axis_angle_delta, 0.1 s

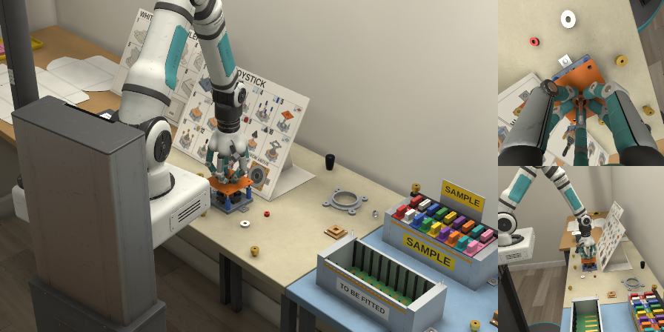R 481 90 880, -1 1 -100, 11 99 1, 24, tips 0 -20 144, 18 -6 144, 12 16 144, -12 16 143, -18 -6 144. Base. Camera -980 -1042 2034, 69 50 -52, 59 -81 0

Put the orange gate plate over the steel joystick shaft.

position: 0.0 0.0 -0.7; rotation: 0.32 -0.42 -0.85 0.1; gripper: 0.9; thumb: 0.0 0.3 -0.1; index: -0.6 0.2 -0.3; middle: -0.4 -0.6 -0.4; ring: 0.2 -0.3 -0.1; little: 0.7 0.2 -0.3
